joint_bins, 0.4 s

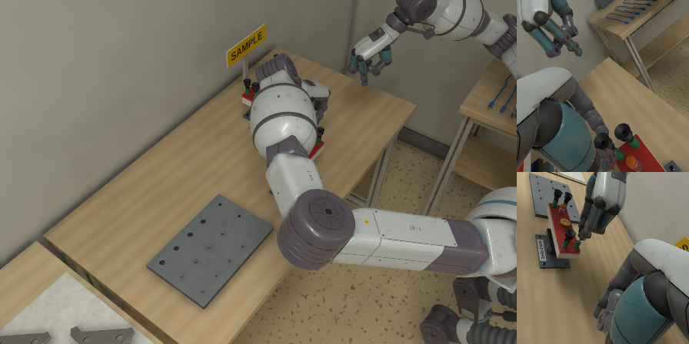R joints 126 42 -62 110 94 -80 11, 680 -36 238, 0 0 -100, 52 86 0, 0, tips 29 54 100, 26 60 154, 9 55 93. L joints -21 128 66 98 141 -66 -57, 700 178 196, 0 -4 -100, 3 100 -4, 7, tips 21 -37 153, 24 -75 155, 9 -55 79. Torso joints 283. Camera 92 997 1123, 47 -47 -75, -71 -71 0

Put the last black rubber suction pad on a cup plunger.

128 128 128 128 128 128 128 0 128 128 128 128 128 128 128 128 128 130 130 126 128 123 128 130 0 129 128 129 128 128 128 128 128 128 128
